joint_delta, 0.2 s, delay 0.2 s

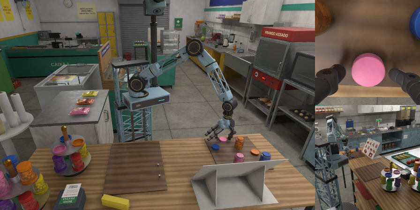R joints -55 53 -19 96 26 36 136, 588 461 40, 0 0 -100, -41 -91 1, 67, tips 0 -46 176, 30 124 157, 0 44 178, -30 124 157. Torso joints 649. Base. Camera 1375 -521 899, -79 42 -45, 47 88 0

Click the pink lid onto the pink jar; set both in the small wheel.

R502504503500502494498501t500500500i500500500m500500500r500499500
